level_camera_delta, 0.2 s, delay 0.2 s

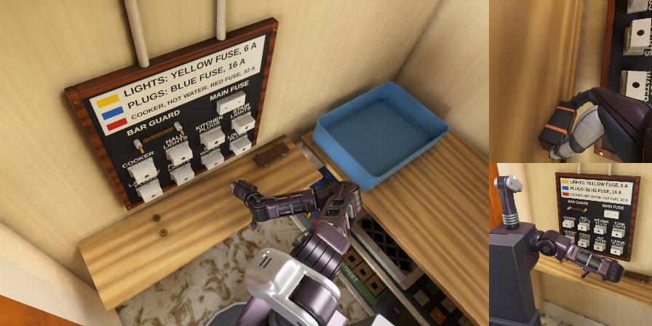R 93 1074 589, 30 71 64, -91 1 41, 74, tips 13 -3 105, 20 84 105, 6 84 105, -8 34 49, -18 34 44. Base. Camera 1906, 7 83 55, 100 -8 0

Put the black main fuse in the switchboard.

R496437504494491491486t502545495i498474501m500476498r500501499l500501499 B500500500
